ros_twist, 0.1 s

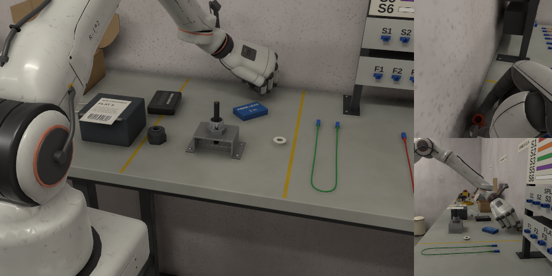R 888 -105 882, 57 4 -82, 8 -100 0, 7, tips 21 45 176, 22 86 178, 9 62 105, -14 57 93, -30 56 84. Camera -302 -378 1418, 81 29 -51, 34 -94 0

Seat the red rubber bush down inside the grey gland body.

twist: {linear: {x: 0.000, y: 0.000, z: 0.000}, angular: {x: 0.00, y: 0.00, z: 0.00}}
gripper: {position: 0.000}
thumb: {thumb_x: 0.000, thumb_y: 0.000, thumb_z: 0.000}
index: {index_x: 0.000, index_y: 0.000, index_z: 0.000}
middle: {middle_x: 0.000, middle_y: 0.012, middle_z: -0.004}
ring: {ring_x: 0.000, ring_y: 0.000, ring_z: 0.000}
little: {little_x: -0.002, little_y: 0.010, little_z: -0.010}
